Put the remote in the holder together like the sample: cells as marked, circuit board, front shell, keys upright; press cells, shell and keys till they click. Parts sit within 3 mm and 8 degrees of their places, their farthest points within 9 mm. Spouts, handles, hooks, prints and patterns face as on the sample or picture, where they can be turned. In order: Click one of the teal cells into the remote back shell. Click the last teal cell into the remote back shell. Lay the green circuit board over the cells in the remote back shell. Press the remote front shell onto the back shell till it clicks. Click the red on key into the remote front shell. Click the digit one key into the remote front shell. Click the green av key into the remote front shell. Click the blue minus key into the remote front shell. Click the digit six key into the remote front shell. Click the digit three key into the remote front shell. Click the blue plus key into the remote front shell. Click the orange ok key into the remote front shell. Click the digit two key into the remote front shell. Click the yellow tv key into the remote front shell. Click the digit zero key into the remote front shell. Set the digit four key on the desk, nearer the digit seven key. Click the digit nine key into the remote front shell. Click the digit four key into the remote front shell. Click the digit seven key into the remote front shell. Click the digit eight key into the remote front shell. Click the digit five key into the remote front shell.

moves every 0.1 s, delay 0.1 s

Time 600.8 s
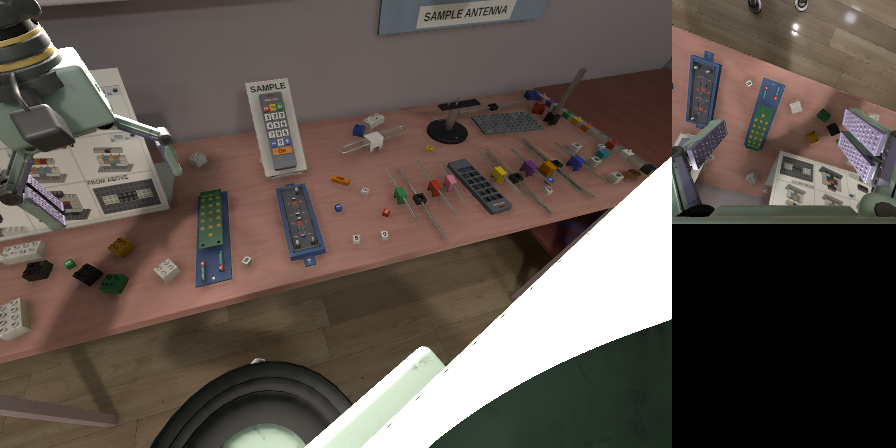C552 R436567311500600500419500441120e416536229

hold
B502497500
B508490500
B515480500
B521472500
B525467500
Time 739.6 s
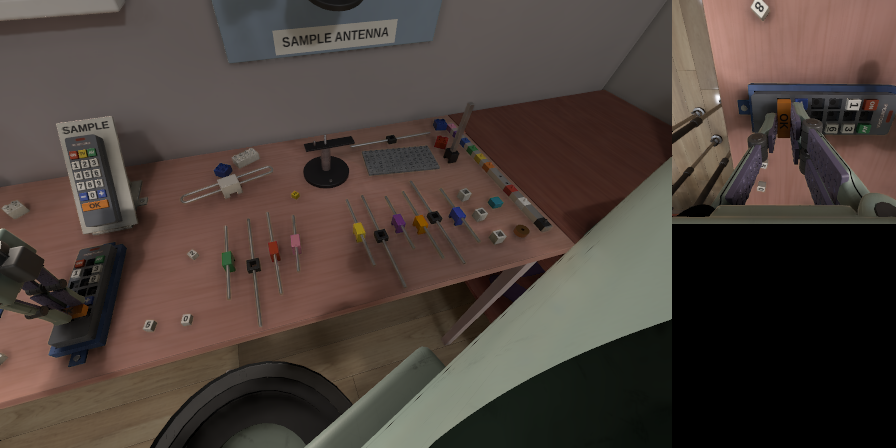C552 R394613293500600500472500596015e415558205

hold
R500502500
R500503500
R501504500
R501504500
R500504500
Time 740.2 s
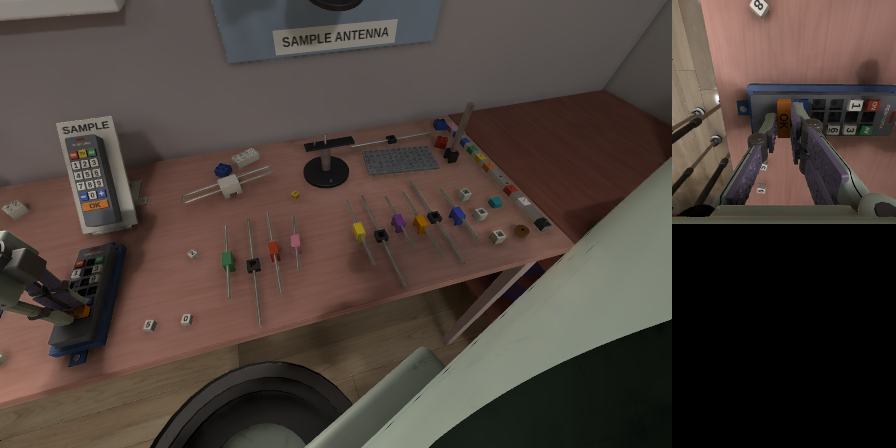C552 R394614293500600500472500596015e414558205

R500503500
hold
hold
hold
R500500500500500500510
R500500500500500500506
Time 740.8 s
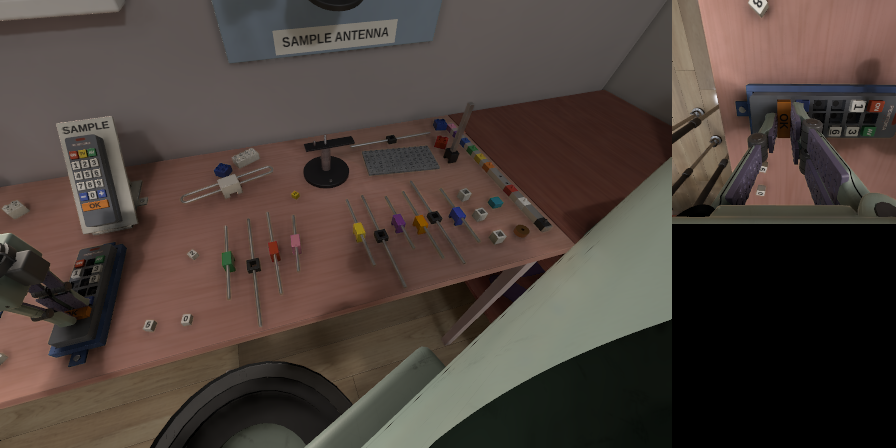C552 R394615293500600500472500596015e414559205

hold
hold
R499499500
R500498499
R500497499
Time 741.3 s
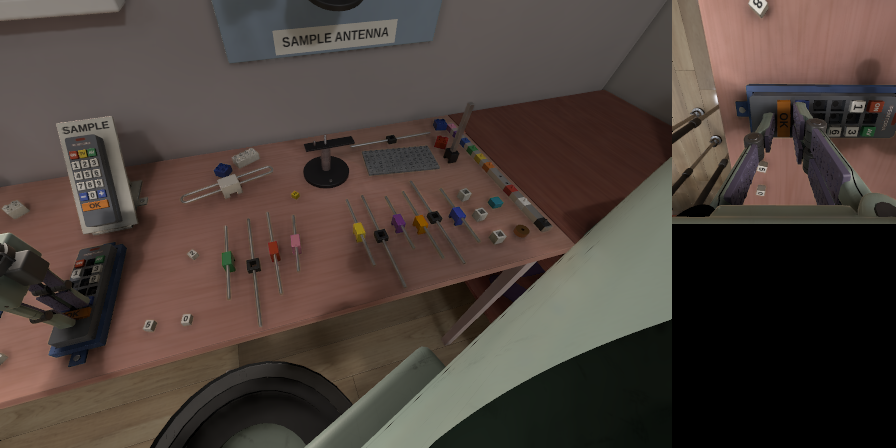C552 R394614293500600500472500596021e415558205

hold
R500499500
R500500500500500500479
hold
hold
hold
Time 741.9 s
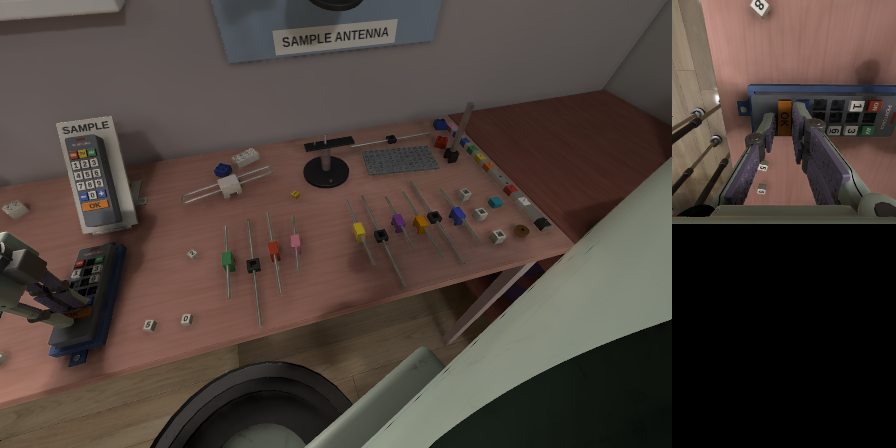C552 R394614293500600500472499596009e415558205

hold
hold
hold
R500502500
R500505500
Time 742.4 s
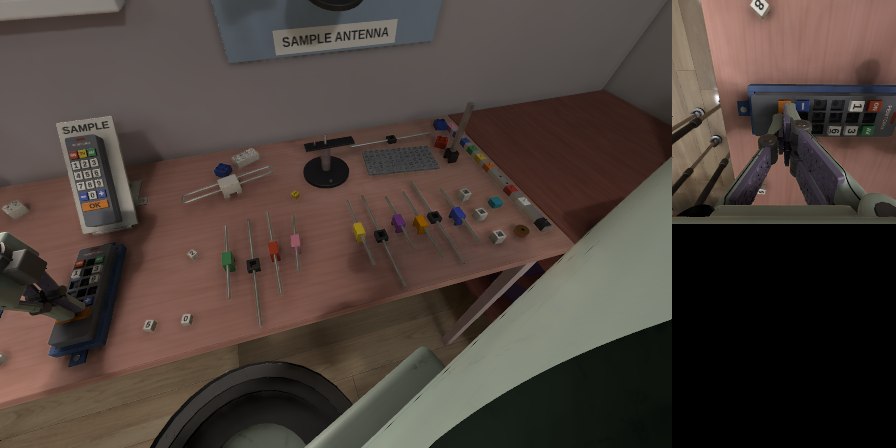C552 R394614293500600500472499596000e415558205

R500507500
R500507500
R500508500
R500510501
hold
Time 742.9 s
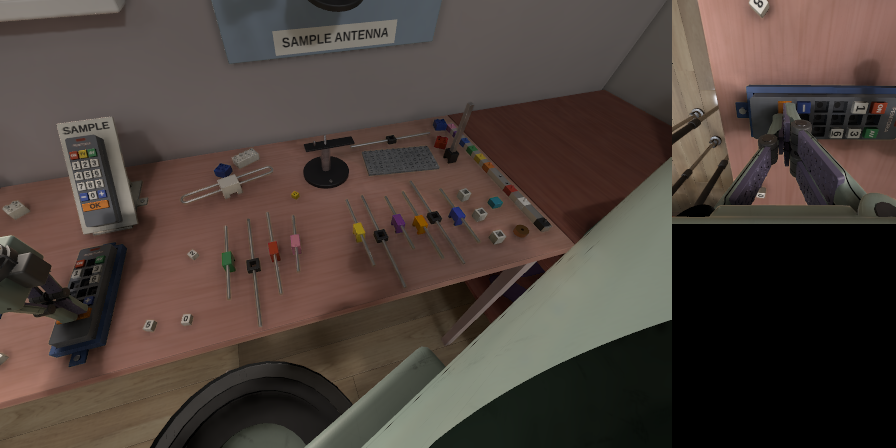C552 R393616293499600501472499596000e414559205

hold
R500503500
R500496501
R502490502500502500500
R506486505500504500524
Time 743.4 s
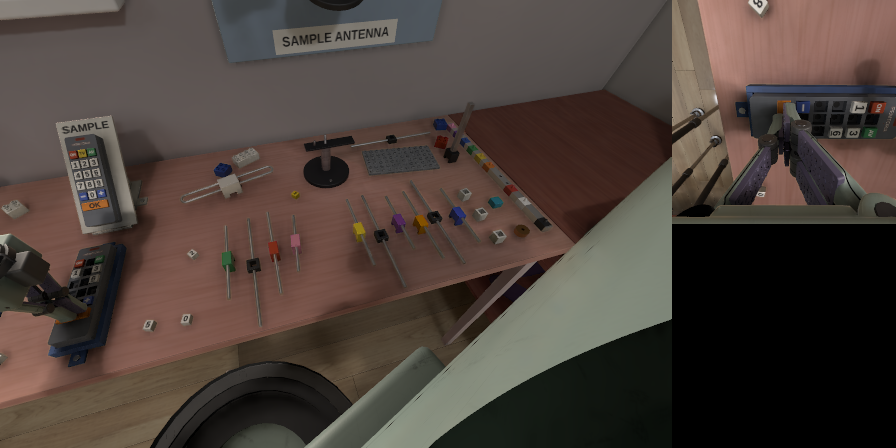C552 R394613293500600500474499596000e415558205

R516490515499511500500
R527495527500518500500
R537499537500525500500
R544500544500530500500
R548500547500533500500e485502548
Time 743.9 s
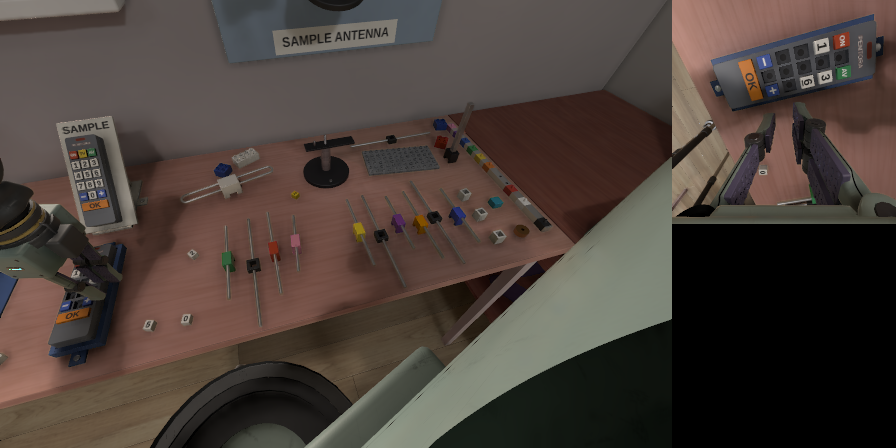C552 R409611308500600500508500600024e410556218

R548500546500533499500e487504552
R541501540500528499500e491503548
R534503533501523500500e494504540
R520507520501514500500
R509511509501506500500
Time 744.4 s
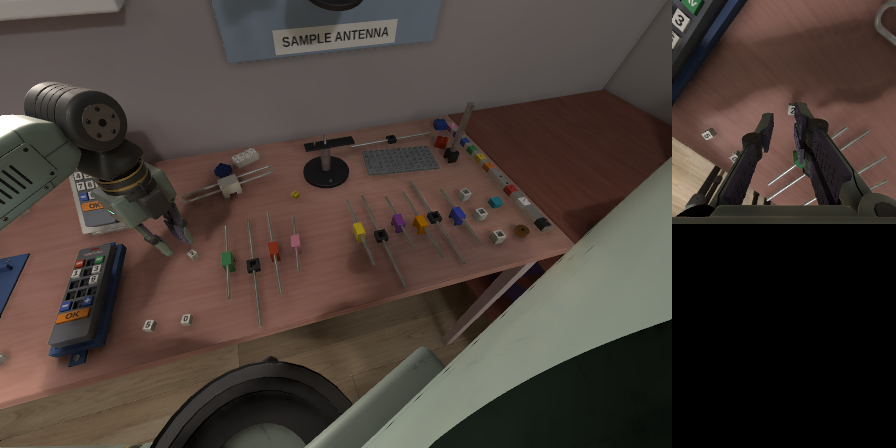C552 R428612327500600500552501585024e405558240

R502508502500502499500
R501504500
hold
R500500500
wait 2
R500504500
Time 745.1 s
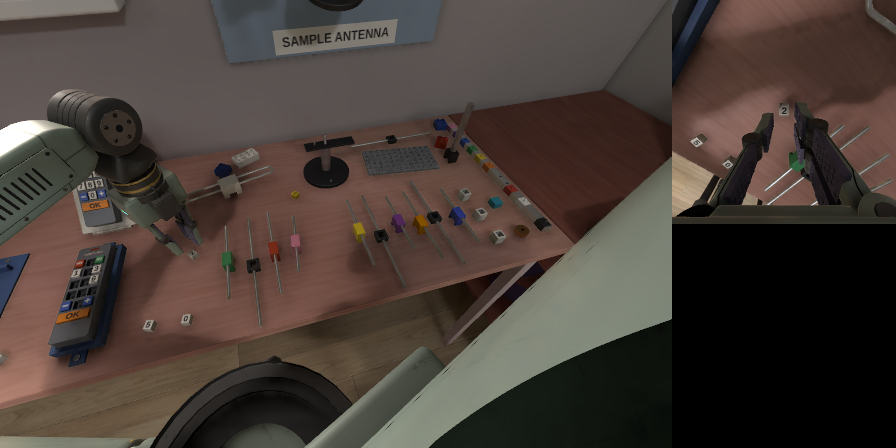C552 R429615328500600500554500584024e405559241

R500510500
R500515500
R499517500
R500514500
R500509501
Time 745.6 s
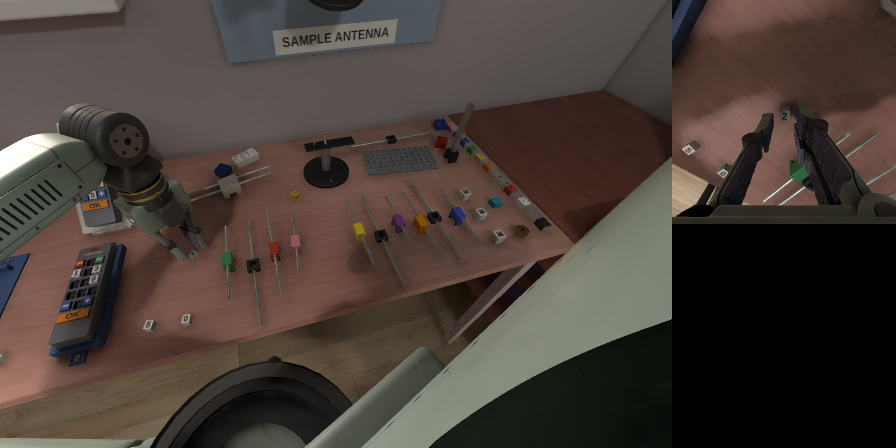C552 R429621328500600499553500585024e404562241

R500504500
hold
hold
R500500500500500500484
hold
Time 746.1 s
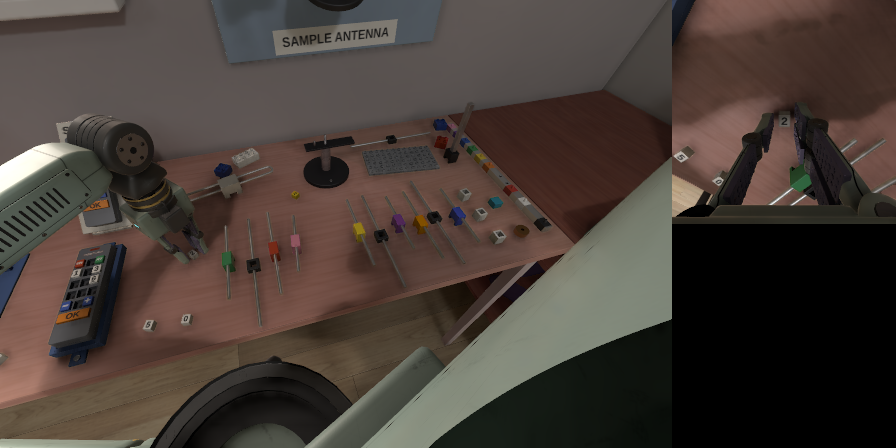C552 R429623328500600500553500585024e404563241

hold
hold
hold
hold
R500500500500500500494
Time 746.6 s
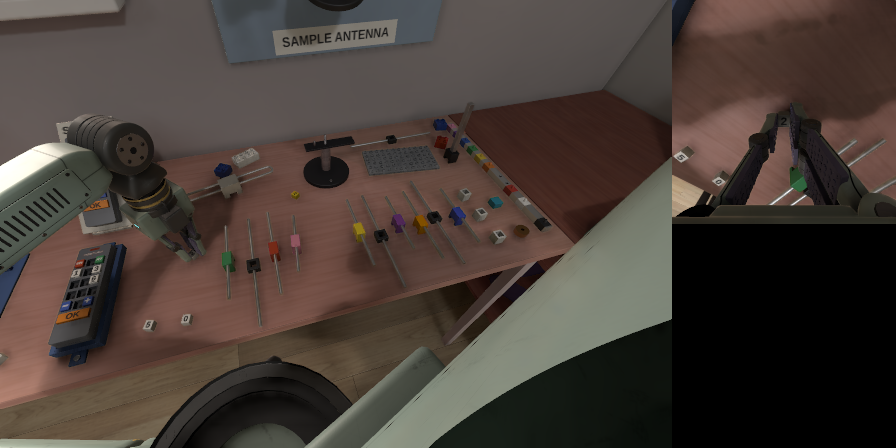C552 R429623328500600500553500585013e404563241

hold
hold
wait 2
R500495500
R500488500
R500476500
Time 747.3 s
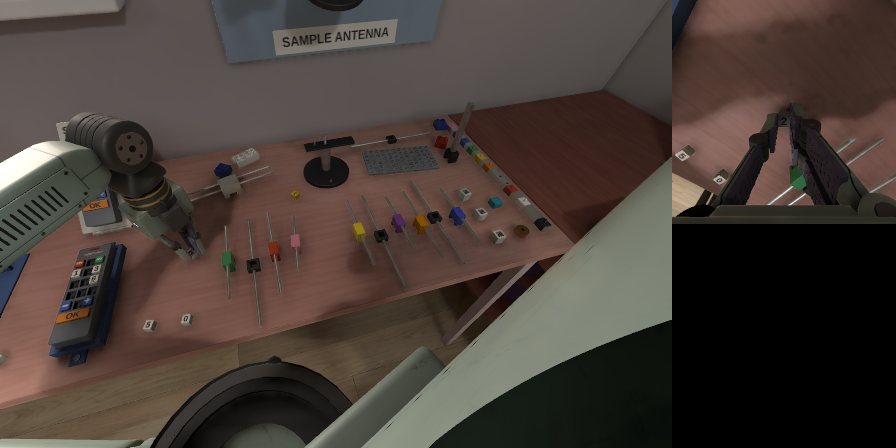C552 R429619328500600500553500585013e404561241

R496470499500502500500
R479473493500511500500
R461483487500520500500
R449492483500525500500
R445498481500527500500
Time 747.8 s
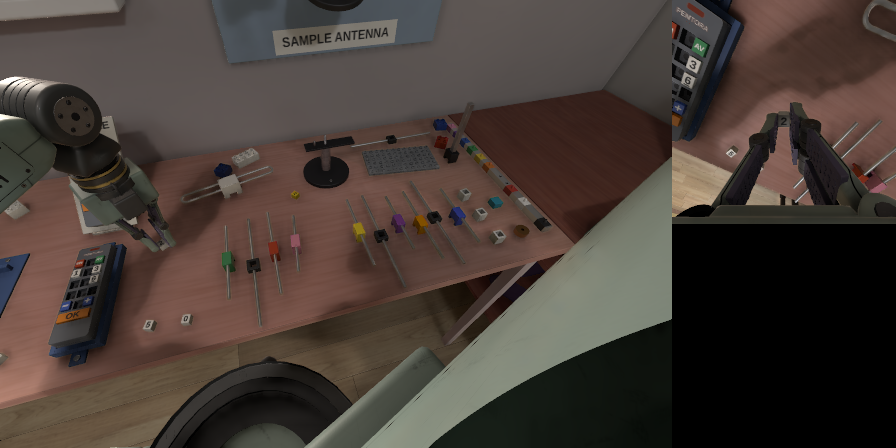C552 R415609323501600500573500569013e405560234

R445501481500528500500
R447501482500527501500e503499485
R455502485500523501500e503495489
R464503488500518501500
R479508493500511501500
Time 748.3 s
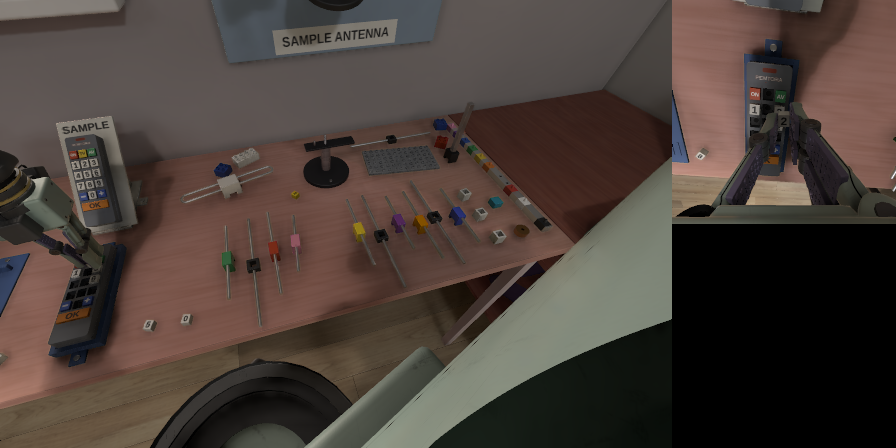C552 R390610314501600500595499532013e406563227

R491511497
R499507500500501501500
hold
hold
R500500500
hold
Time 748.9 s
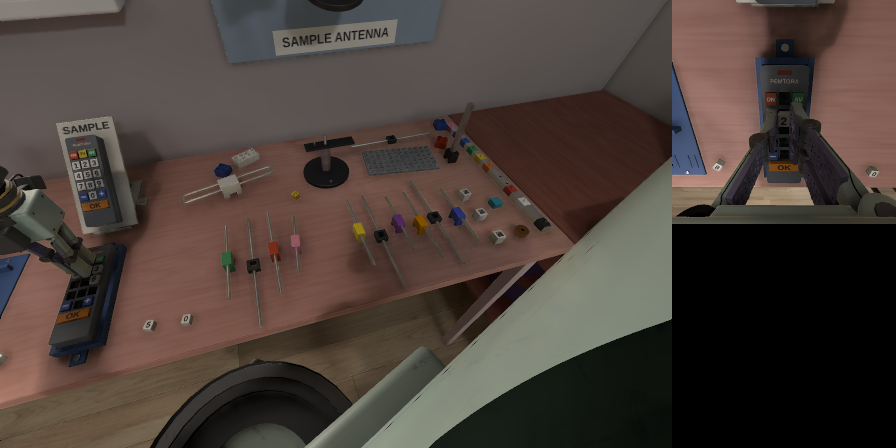C552 R388613313500600500596500528013e405564226

hold
R500502501
R500503501
R500504501
R501504500
R501504500
R500503500
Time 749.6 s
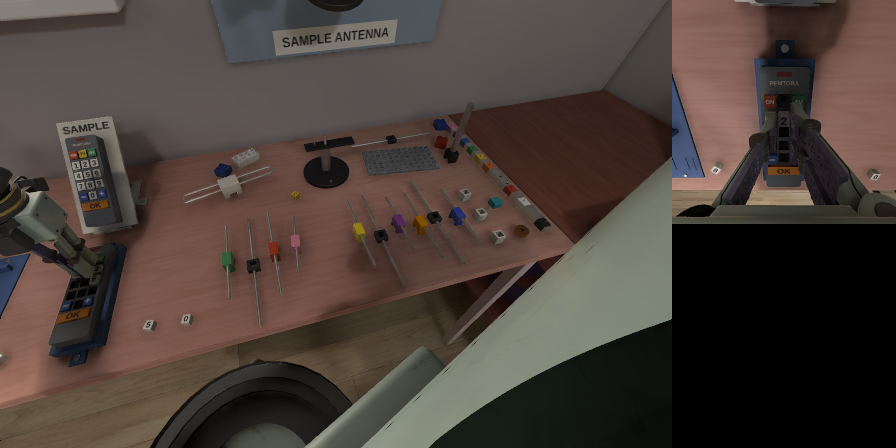C552 R388614314500600500596500528013e405565226

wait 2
R500504500
R500505500
R500506500
R500504500
hold
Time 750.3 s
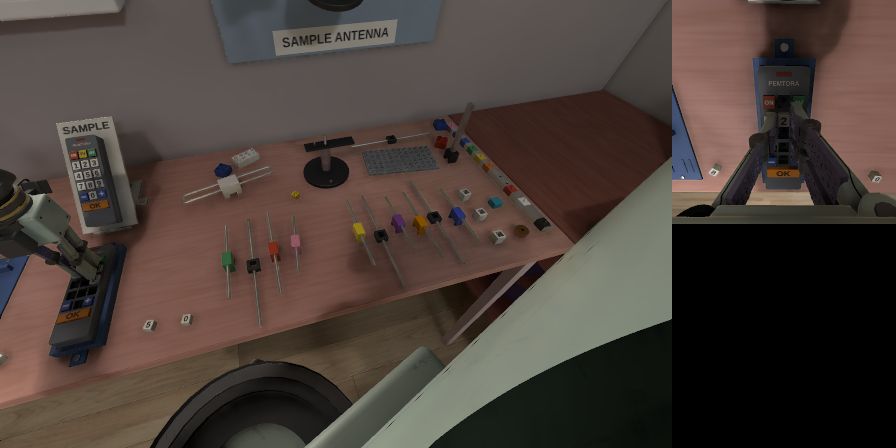C552 R388615314500600500596500528013e405566226

hold
R500502500
R500501500499500500510
R500500500499500500506
hold
R500501500
hold
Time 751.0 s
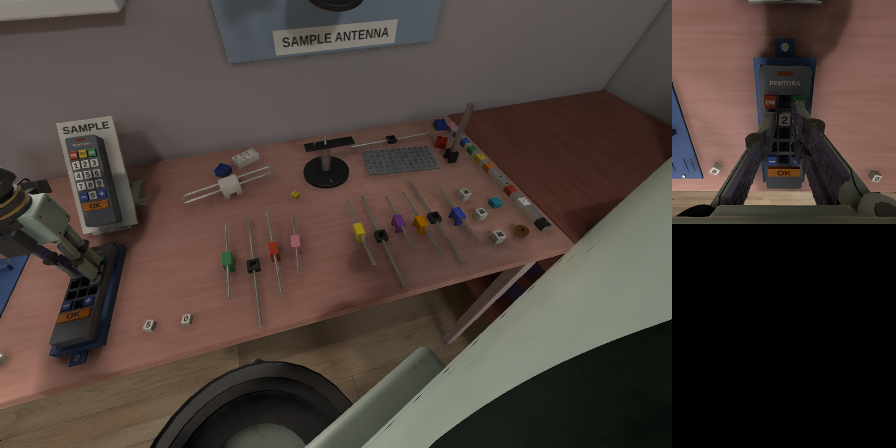C552 R388615314500600499596500528019e405565226

R500499500
R500497500501500500500
R500496500
hold
hold
R499500500500500500481
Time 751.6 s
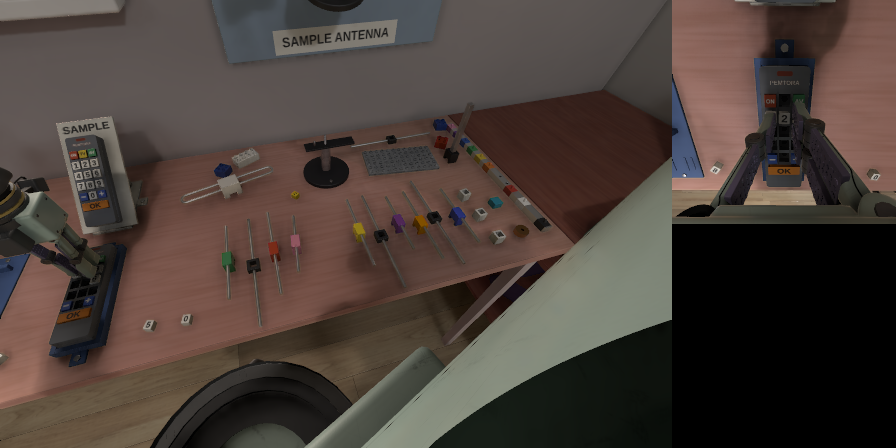C552 R388614314500600500596500528019e405565226

hold
R500500500
hold
hold
hold
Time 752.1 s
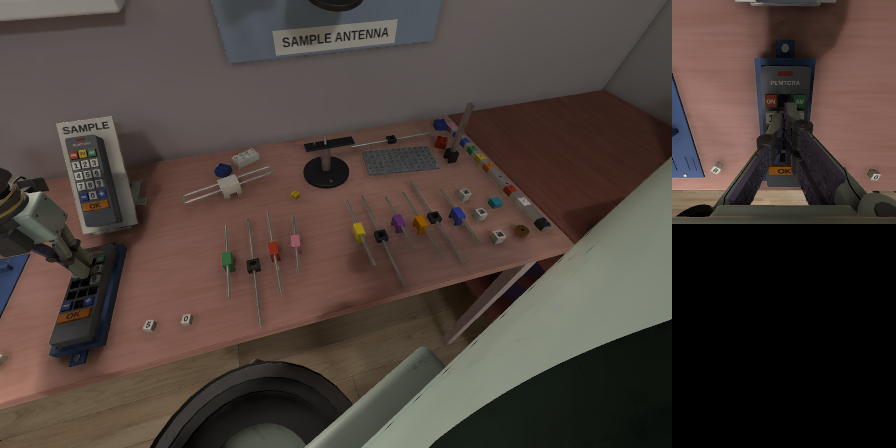C552 R388614314500600500596500528000e405565226

hold
R500503500
R500505500
R500507500
R500507500
